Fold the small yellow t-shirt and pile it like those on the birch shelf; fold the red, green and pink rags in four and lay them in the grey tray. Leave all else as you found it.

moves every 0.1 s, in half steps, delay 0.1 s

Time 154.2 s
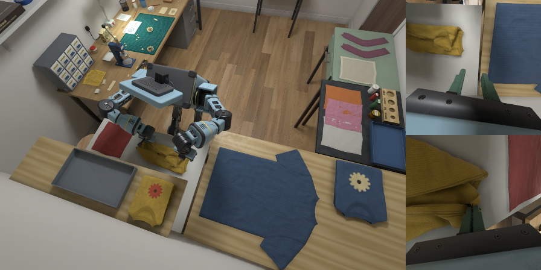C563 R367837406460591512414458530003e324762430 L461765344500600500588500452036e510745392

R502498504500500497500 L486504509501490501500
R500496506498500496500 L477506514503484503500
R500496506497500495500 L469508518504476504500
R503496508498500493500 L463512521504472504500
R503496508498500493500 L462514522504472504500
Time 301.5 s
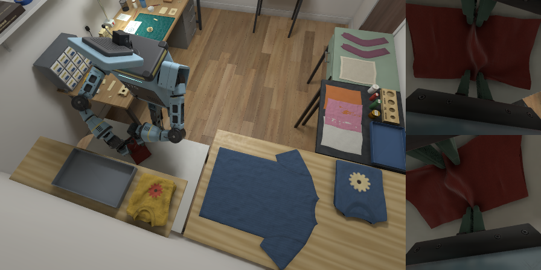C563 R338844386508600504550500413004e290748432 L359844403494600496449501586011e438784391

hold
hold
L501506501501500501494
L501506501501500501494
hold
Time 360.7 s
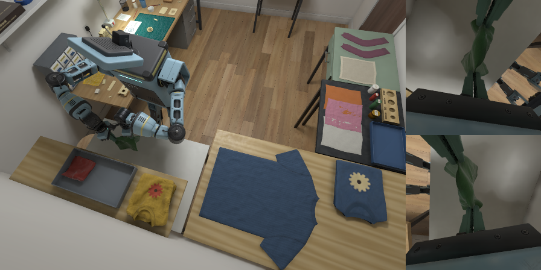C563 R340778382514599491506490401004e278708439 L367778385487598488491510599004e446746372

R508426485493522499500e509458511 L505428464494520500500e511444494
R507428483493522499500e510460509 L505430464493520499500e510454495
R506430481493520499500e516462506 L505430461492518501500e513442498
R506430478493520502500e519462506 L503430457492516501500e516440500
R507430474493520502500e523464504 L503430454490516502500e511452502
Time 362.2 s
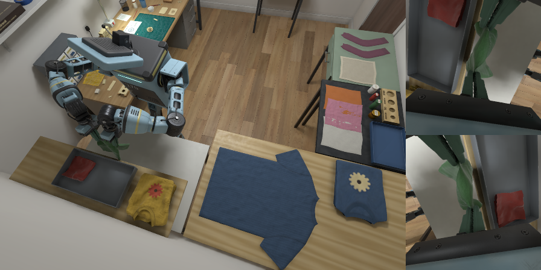C563 R341736362504595468468471410004e291688440 L367736355479595476524529593004e448718371

hold
hold
hold
hold
hold
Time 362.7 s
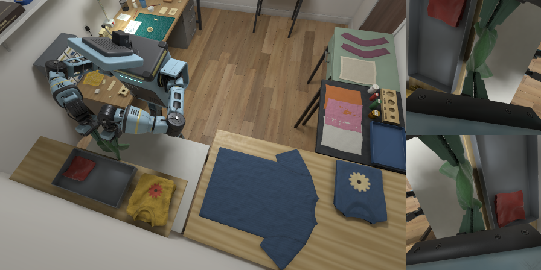C563 R341736362504595468468471410004e292688440 L367737355479595476524529593004e448718371

R495502490497500500500 L495502490499500501500
R492502479494502500500 L492502479496500502500
R489504467493502502500 L489504467493500502500
R487506457492502503500 L487504457490500502500
R484508451489502504500e515510486 L484506451489498504500
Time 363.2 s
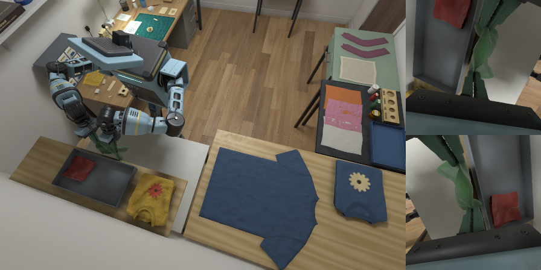C563 R339737356502593464468466412004e293690438 L365737348478593471524534591004e447718371

R484508449489502504500e518510486 L481508449489498504500
R484510449489500504500e516514485 L484510449489498504500
R483514450490500502500 L484514449490498505500
R483514450490502502500 L484516449490498505500
R484518451490502502500 L484518451490500505500
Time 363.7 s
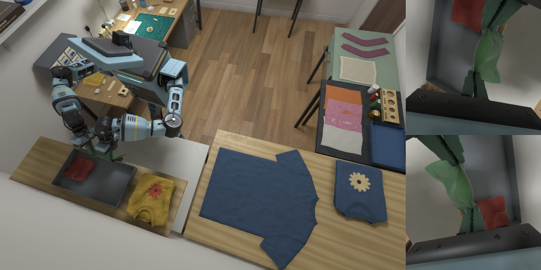C563 R335740343500590456468458415003e296693435 L361740335475590463521542589004e444720371

R486524453490502502500 L486522453492500503500
R484524451492502501500 L486522453493498505500
R486524453492500501500 L484524454493498505500
R484526454492502501500 L484526454492498503500
R486526456492502503500 L484526454490500502500
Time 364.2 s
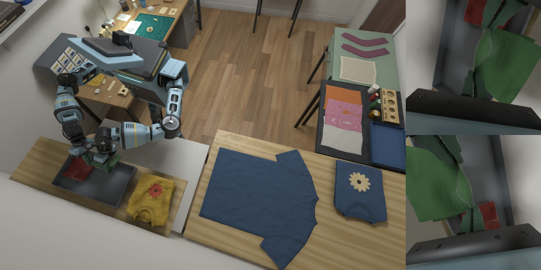C563 R331746330499586449467451419003e301701430 L357746323473586457518548586004e441723370

R486526456492502503500 L486526456492500503500e486508501
R487528457493500502500 L487528457492498503500e486508501
R486526458493500502500 L486526458492498503500
R488528463493502502500 L486528464
R489522467493502502500 L490522469496500502500
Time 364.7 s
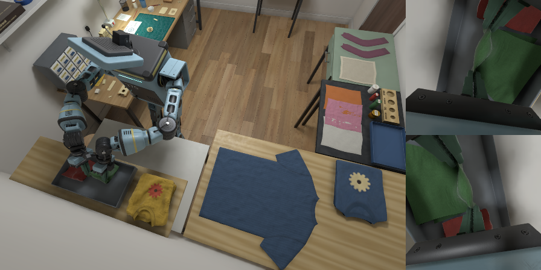C563 R327754318496582443467445423003e311713424 L353754310471582451516555582004e436727370

R493516478 L493516478496500502500
R496512486 L496512486
R498506493499500501500 L498504493497500500500
hold
hold
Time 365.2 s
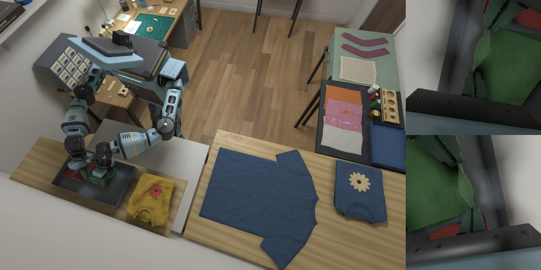C563 R326757314495581442468443424003e317717422 L352756306471581449516557581004e434729371

hold
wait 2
R501498499 L501500499
hold
hold
R500500500
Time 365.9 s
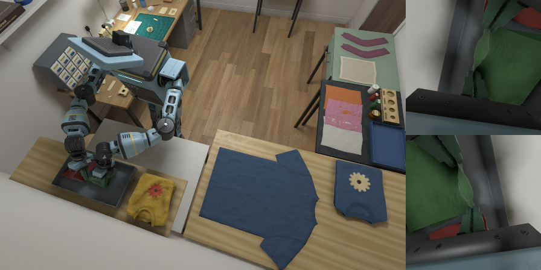C563 R326756314495581442468443424003e318717422 L352756306471581449516557581004e434729371

hold
R500498500500500500523 L500500500500500500522
R500496497497500500500 L500498497499498501500
R500494497 L498494496
R499496499497502500500 L499494499497500500500
R499498499
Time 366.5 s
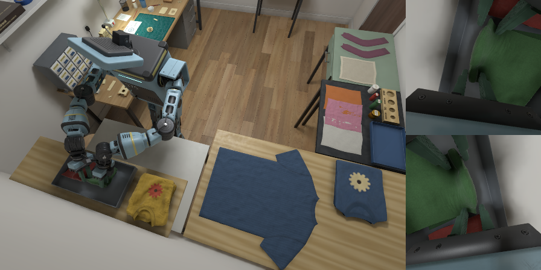C563 R326755314495580440467442425026e317717422 L352755306471580448515558580026e434728371

hold
hold
hold
hold
R499494489496500502500 L498494487496498502500
R497488479492500503500 L496488478492498503500
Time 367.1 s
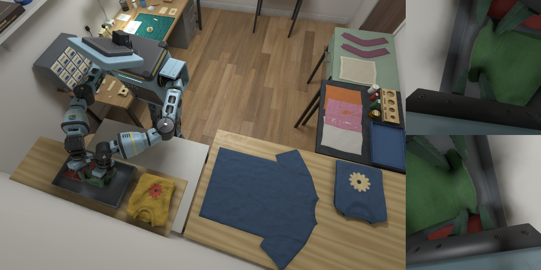C563 R326755313494579439467441426026e318717422 L352755305471579446515559579026e434728371

R496476480489502504500 L496476480489498504500
R495464488488502505500 L499464489488498505500
R496450502492502503500 L501450501
R501444514 L506446511497500500500
R503446527504500498500e468448515 L514448523503502497500
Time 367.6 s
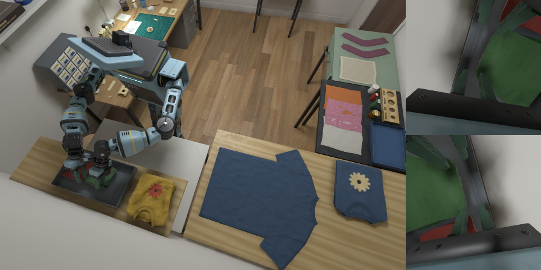C563 R325744311491574433468434432026e316712423 L352745303469574440512565575026e435725371

R505454539510498498503e464446519 L521454534510502495503e516468500
R503460551513498498500e456448525 L525460544511502494500
R502460561513498498500 L526458552511502494500
R501468562513498498500 L530470553514502493500
R502470561515498498504 L532474552514502493504
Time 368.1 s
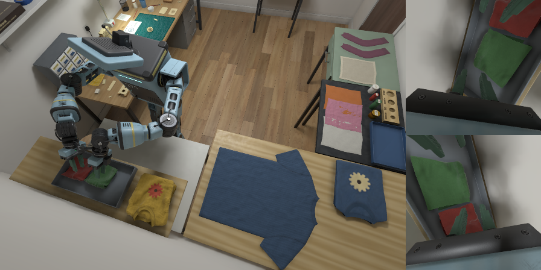C563 R326733325493580441468442425029e305698430 L359734315472581448517557580029e440718371

R501472562518498497500 L536472550515502492500
R500476564518498497500 L537474549515502492500
R498480560515496498500e473470524 L536480547515502492500
R496484553514498499503 L532484542512500492503
R497488540511498499500 L526490531511500494500
